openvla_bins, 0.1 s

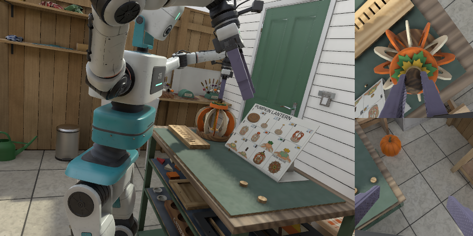R 185 -67 642, 33 94 6, -32 17 -93, 128. L 266 -133 1526, -16 96 23, 16 -21 96, 26. Base. Camera 459, 16 -96 -24

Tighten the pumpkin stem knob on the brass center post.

128 128 128 128 128 128 255 128 128 128 121 170 139 0 128 128 128
